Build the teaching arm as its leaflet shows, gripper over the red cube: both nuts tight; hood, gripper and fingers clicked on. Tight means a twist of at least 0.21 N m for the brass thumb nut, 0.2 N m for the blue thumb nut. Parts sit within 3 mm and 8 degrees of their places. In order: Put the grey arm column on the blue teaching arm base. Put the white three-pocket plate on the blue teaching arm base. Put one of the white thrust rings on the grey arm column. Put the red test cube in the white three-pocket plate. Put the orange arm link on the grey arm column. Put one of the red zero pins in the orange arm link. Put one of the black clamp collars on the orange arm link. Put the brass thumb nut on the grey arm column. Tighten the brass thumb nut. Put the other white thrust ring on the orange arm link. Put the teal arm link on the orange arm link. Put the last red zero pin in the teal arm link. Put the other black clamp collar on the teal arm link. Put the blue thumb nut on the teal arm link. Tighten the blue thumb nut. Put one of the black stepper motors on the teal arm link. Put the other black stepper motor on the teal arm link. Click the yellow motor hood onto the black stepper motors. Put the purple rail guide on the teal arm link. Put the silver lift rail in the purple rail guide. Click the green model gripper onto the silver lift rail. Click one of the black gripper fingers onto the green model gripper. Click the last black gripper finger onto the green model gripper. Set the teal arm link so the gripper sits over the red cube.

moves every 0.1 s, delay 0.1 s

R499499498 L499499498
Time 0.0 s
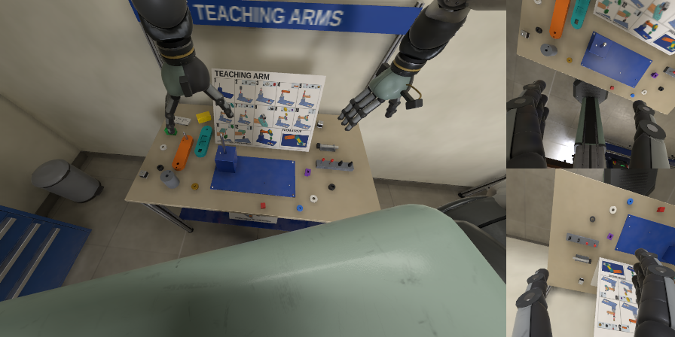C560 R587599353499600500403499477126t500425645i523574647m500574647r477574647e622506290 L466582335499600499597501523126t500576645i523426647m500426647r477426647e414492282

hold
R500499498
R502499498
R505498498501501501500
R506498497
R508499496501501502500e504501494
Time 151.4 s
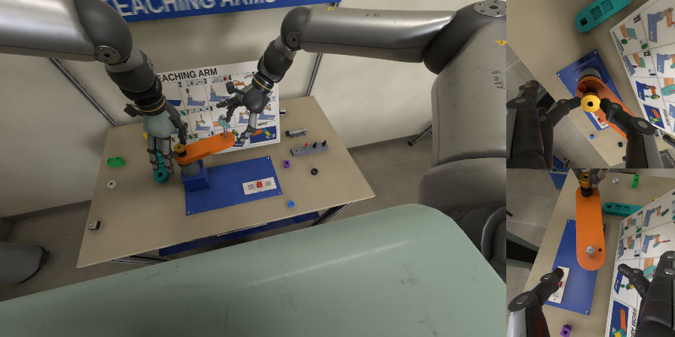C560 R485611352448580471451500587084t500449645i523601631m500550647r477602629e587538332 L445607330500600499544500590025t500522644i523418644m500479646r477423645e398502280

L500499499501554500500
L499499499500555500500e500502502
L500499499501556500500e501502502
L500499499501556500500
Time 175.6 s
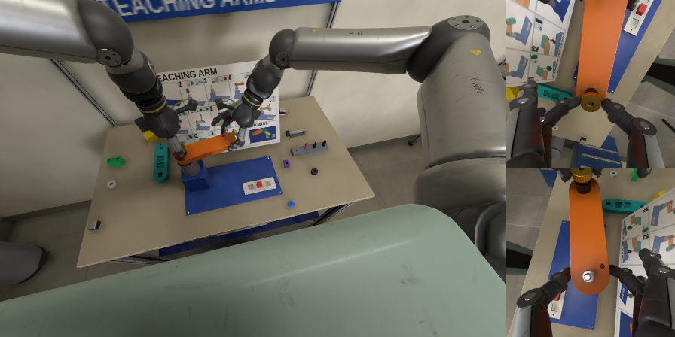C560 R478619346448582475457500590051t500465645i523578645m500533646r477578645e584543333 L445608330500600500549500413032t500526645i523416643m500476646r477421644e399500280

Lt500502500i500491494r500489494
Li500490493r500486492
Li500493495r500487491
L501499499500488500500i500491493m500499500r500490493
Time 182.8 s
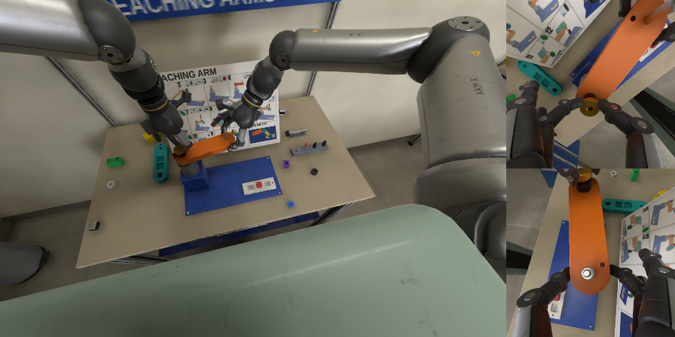C560 R477619346447581475457500590051t500464645i523578645m500533647r477578645e584543332 L446607331501600501581500441021t500520643i523418644m500481645r477423645e398502280

Lt500499500m500501500
hold
Lt500498499m500503499
L498501498500499500500t500499499m500502499
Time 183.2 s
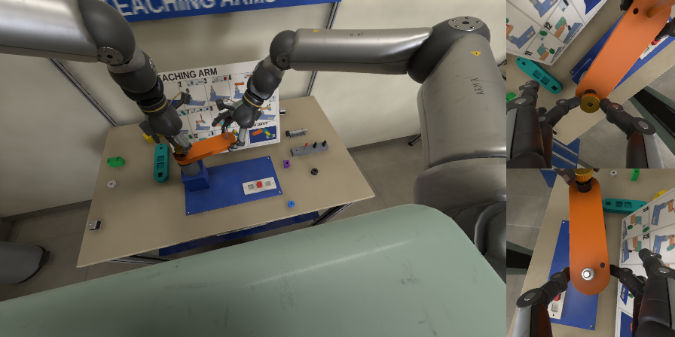C560 R478619346448582476457500590051t500464645i523578645m500533647r477578645e584543333 L445608331500600500581500441028t500522644i523418644m500477646r477423645e398502281

Lt500502499i500499499m500499499r500498499
Lt500507500i500489493m500494499r500488494
Lt500509501i500487492m500493500r500483491
Lt500509501i500487491r500484490
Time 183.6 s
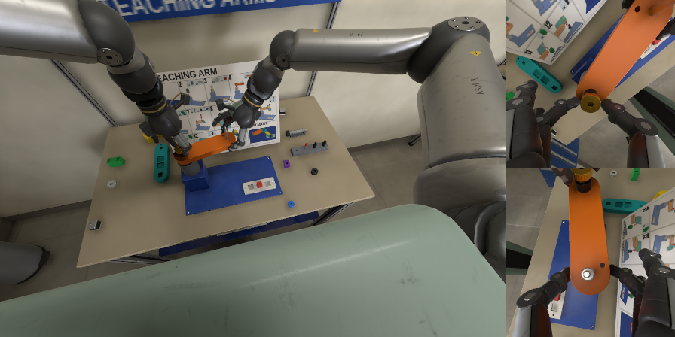C560 R478619346448582475457500590051t500464645i523578645m500533647r477578645e584543333 L445608330500600500581500442034t500526644i523413641m500475646r477417643e398502281

Lt500504501i500489492m500497501r500488491
Lt500501501i500491493m500499501r500491493
Lr500493494
Lt500499500i500497497r500495496
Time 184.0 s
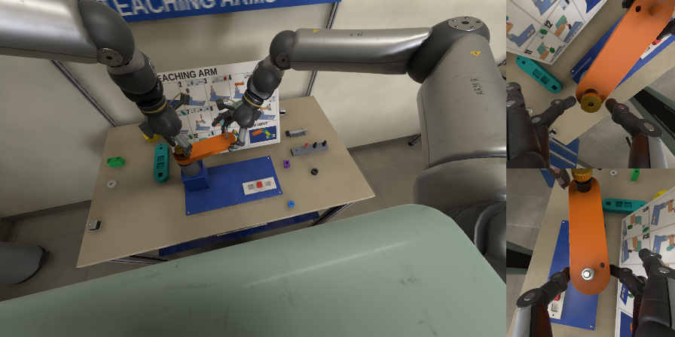C560 R478619346448582475457500590051t500464645i523578645m500533647r477578645e584543333 L445608330500600500581500442044t500532645i523399631m500470647r477400632e398502281

hold
Lr500497497
Li500497497r500498498
Li500497498
L500497499r500498498
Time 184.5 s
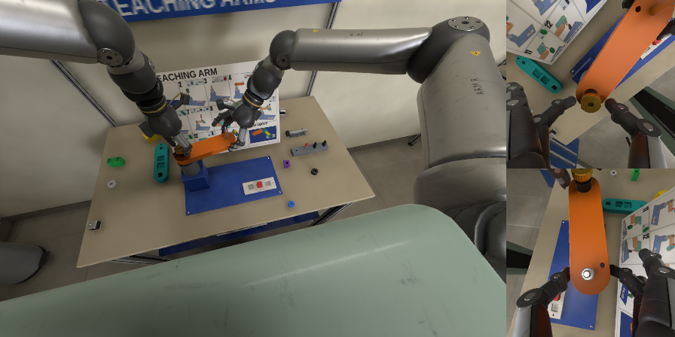C560 R478619346448582475457500590051t500464645i523578645m500533647r477578645e584543333 L445608330500600500581500442043t500531645i523401632m500470647r477399631e398502281

L500494499i500497497
L500490499
L500486498i500499499
L500485498
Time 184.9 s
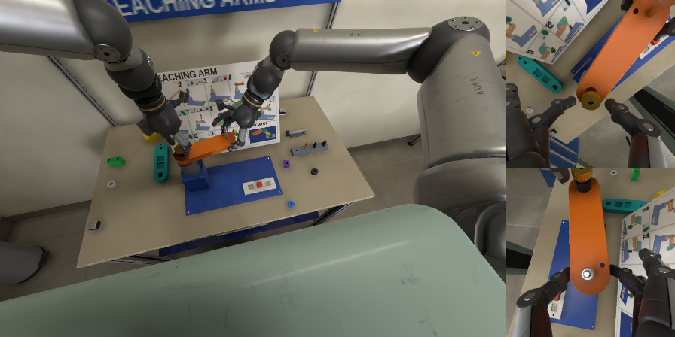C560 R478619346448582475457500590051t500464645i523578645m500533647r477578645e584543333 L445606330500600500582500442043t500531645i523398629m500470647r477399631e398501280

L500488499
L500492499
hold
L500499499
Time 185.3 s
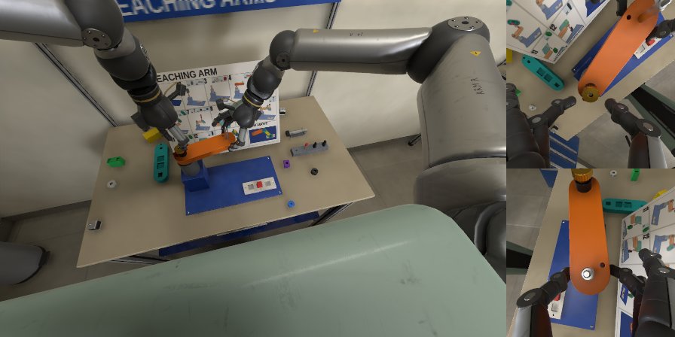C560 R478619346448582475457500590051t500464645i523578645m500533647r477578645e584543333 L445601330500600500582500442043t500531645i523397629m500470647r477399631e398499278

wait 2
Lt500502501m500498501
Lt500513504m500488503
Lt500525504m500472503
Lt500536501m500462500
Lt500533498m500467497
